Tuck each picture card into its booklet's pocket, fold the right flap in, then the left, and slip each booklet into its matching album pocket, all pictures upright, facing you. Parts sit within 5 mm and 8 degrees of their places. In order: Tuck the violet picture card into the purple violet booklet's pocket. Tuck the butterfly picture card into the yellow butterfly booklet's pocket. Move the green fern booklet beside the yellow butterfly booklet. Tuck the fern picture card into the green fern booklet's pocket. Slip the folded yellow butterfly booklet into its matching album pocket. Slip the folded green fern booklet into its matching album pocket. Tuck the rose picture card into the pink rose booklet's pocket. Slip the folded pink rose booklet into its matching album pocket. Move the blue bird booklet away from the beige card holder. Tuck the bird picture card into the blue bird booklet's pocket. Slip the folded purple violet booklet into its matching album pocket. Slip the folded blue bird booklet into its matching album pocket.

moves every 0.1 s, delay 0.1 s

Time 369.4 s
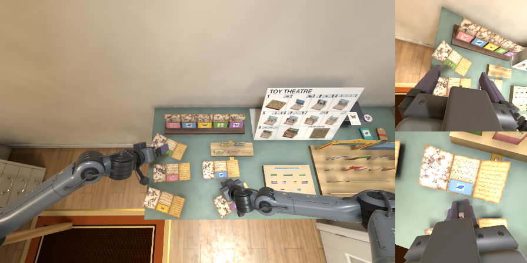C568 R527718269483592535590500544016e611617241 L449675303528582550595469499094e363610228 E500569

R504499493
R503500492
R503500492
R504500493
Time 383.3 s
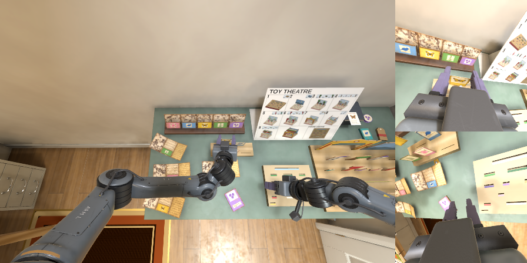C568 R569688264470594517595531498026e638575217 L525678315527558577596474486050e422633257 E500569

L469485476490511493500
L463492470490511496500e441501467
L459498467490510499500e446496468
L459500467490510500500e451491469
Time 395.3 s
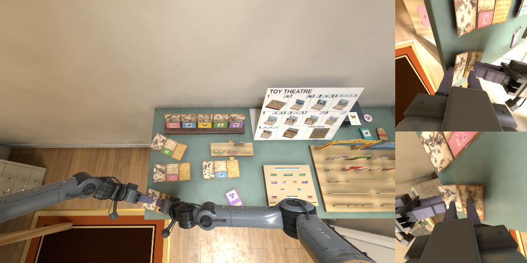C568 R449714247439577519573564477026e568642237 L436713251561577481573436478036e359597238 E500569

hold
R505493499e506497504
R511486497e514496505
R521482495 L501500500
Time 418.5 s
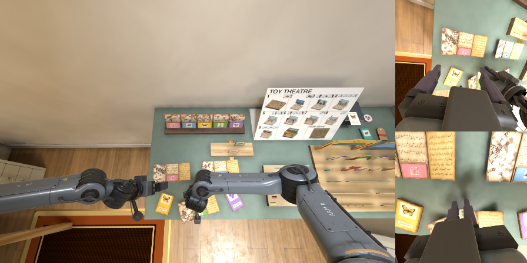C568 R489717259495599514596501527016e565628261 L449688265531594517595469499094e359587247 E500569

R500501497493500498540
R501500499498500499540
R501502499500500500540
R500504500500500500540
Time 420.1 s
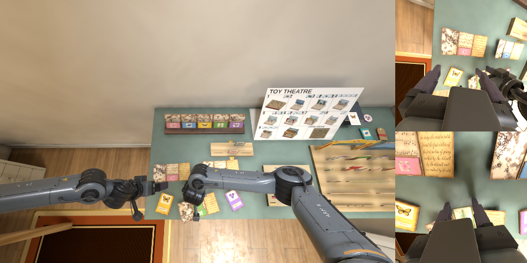C568 R489720257499600503596500527049e562630260 L449688265531594517595469499094e359587247 E500569

hold
hold
R500500500500500500496
R500500500500500500509
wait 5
R500500502500499500500
R500500503
R500500503500499500500
R500500501500499500500
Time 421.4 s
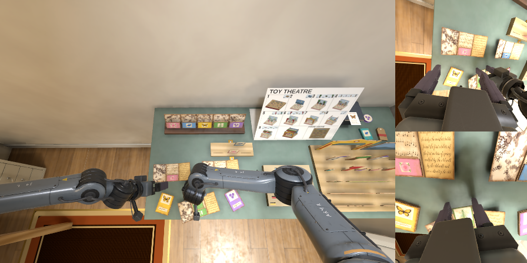C568 R489720258499600503596500528050e562629260 L449688265531594517595469499094e359587247 E500569

R501500499
R501500497
R501500496
R501500496
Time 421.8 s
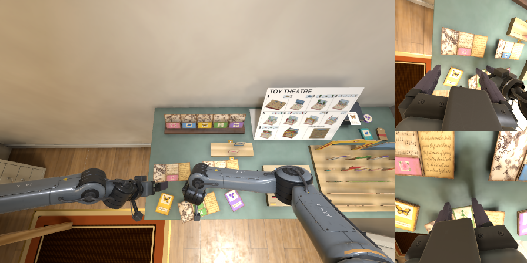C568 R489720257499600503596500528050e562629260 L449688265531594517595469499094e359587247 E500569

hold
R501500499500500500510
R500500500500500500507
hold
hold
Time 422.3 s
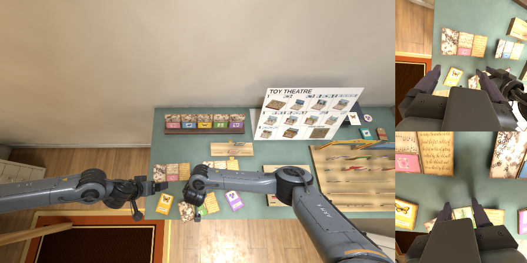C568 R490720256499600503596500529050e563630260 L449688265531594517595469499094e359587247 E500569

hold
hold
R500500500501500500500
R499499503506500502500
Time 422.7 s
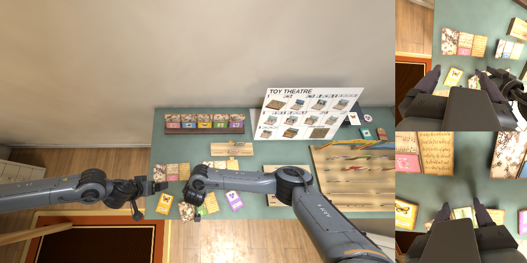C568 R490720256499600504596500528057e563630260 L449688265531594517595469499094e359587247 E500569

R498499506511500504500
R498498508513500504500e510495505
R498498508513500504500
R498499505509500503500
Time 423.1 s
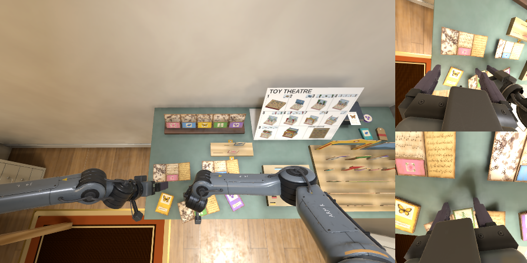C568 R489719258495598517596500529057e566629261 L449688265531594517595469499094e359587247 E500569

R501500501
R500499500
hold
hold
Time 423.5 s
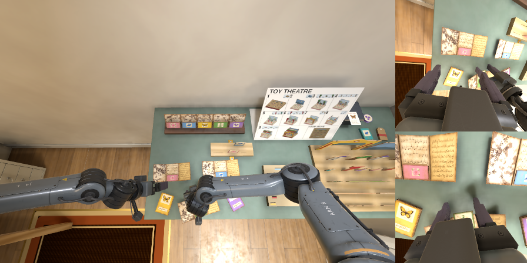C568 R489718260492597525596500529057e568627262 L449688265531594517595469499094e359587247 E500569

R500501500500500500460
hold
hold
hold
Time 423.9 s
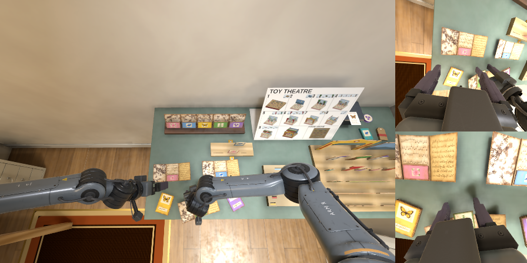C568 R489719260492597525596500529054e568627262 L449688265531594517595469499094e359587247 E500569

hold
hold
hold
hold
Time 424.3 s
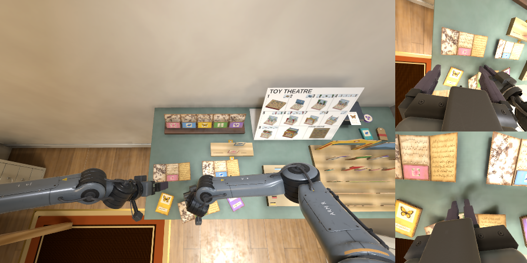C568 R489719260492597525596500529017e567627262 L449688265531594517595469499094e359587247 E500569

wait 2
R501499497
R502499495500499500500
R503500494
R502500494
R501500495
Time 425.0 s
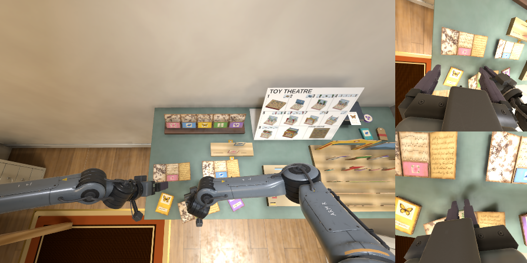C568 R490718258492597525596500529017e568628261 L449688265531594517595469499094e359587247 E500569

hold
hold
hold
R500500499
R501500497
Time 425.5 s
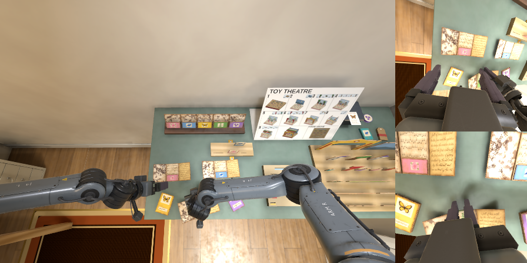C568 R490718257492597525596500529017e569628261 L449688265531594517595469499094e359587247 E500569

R502500494
R503500493
R503500492
R502500492
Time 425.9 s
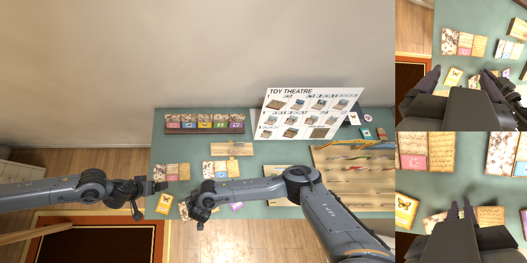C568 R490718254492597525596500529017e570628260 L449688265531594517595469499094e359587247 E500569

R501500495
hold
hold
R503491501e504497502 L503510493498504505486
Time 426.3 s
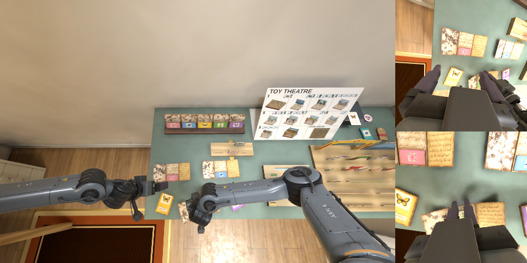C568 R491718253492597525596500529017e570629259 L449688265531594517595469499094e359587247 E500569

R508482503500501502500e513495501 L507519487496508509500
R522479507499504504500e531488503 L510523486496510511500
R533479508499506506500e545479505 L509524484495511513500
R539478510499507507500e552470505 L509525483495512513500
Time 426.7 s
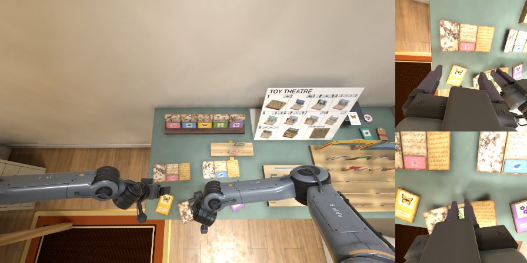C568 R497711254489596524597505526017e582623261 L451696260519598509598482488080e372595260 E500569

R541478510499508507500e555466500 L508525484496511512500
R540478510499508508500e555463494 L507522485496510511500
R540479510498507508500e555462486 L506517488496508509500
R541478511498507508500e553462478 L504509494498504505500
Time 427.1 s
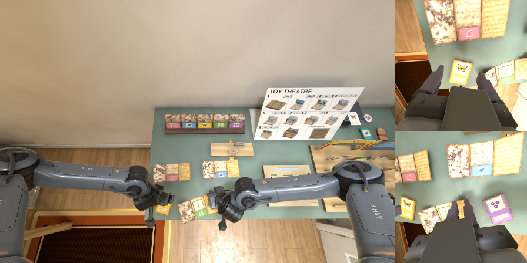C568 R513702258482595525598514516017e600612260 L455705254505600502597496475080e385602268 E500569

R540478510499507508500e549462471 L500503497499502502500
R537480508499507507500 L499501499
R533482509499507506500
R526486507500505505500
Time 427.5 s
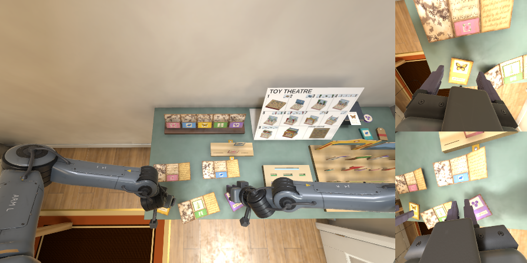C568 R532692263473593525596527503017e625592244 L455708252500600500596500470080e390604271 E500569

R518491504500503504500
R509496502
hold
hold
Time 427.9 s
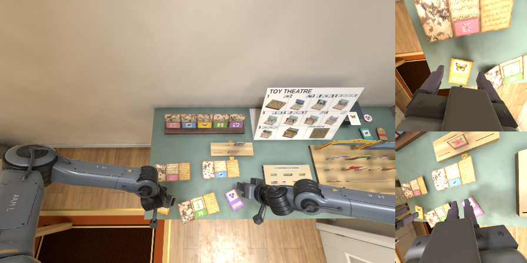C568 R539688264470592526595531499017e629588238 L455708252500600500596500470080e390604271 E500569

R499500500
L500501500
L500510501
L501518501
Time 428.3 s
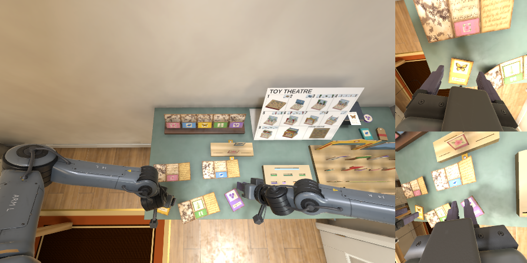C568 R539688264470592526595531499017e629588239 L455710252500600500596500470080e390605270 E500569

L502520501
L501517501
L500514500
L500511500
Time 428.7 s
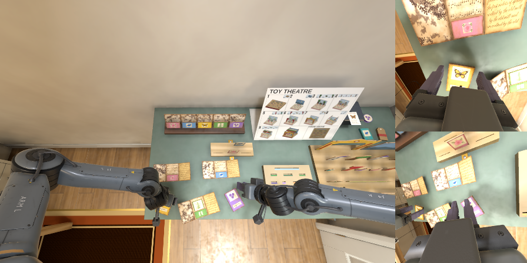C568 R539688264470592526595531499017e629588239 L456717253500600500596500470080e392609269 E500569

L500506500
hold
hold
L500500500500500500481
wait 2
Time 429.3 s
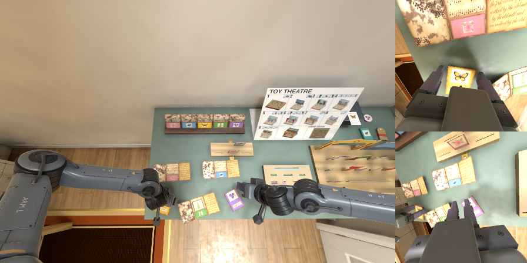C568 R539688264470592526595531499017e629588239 L456719252500600500596500470080e392610268 E500569

hold
hold
hold
L500499501
L502491504501500500496e502495505
